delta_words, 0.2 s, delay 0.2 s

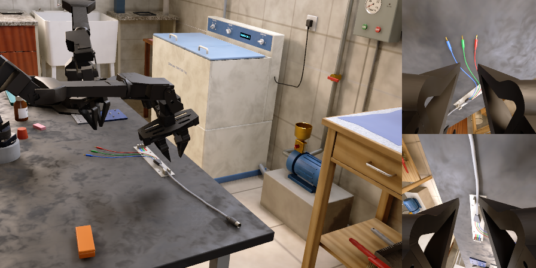R -37 469 1005, 15 95 29, -85 27 -46, 28. L -264 459 1156, 17 99 0, 40 -7 91, 24. Camera 1346, 3 37 93, 100 -7 0

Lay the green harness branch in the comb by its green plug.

R right 18 down 3 near 35 tipleft 1 close 1 L left 1 down 34 near 7 tipaway 0
